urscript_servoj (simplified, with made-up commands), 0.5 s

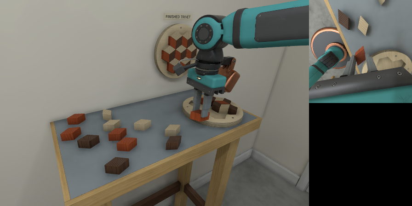R joints -28 -23 123 1 80 109, 373 171 82, -1 1 -100, 99 16 -1, 29. Camera -51 461 342, 85 -28 -44, -30 -95 2
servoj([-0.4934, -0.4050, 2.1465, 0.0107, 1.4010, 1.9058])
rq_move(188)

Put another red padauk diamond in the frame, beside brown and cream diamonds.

servoj([-0.1146, -0.4002, 2.1471, -0.0019, 1.3941, 1.8922])
rq_move(202)
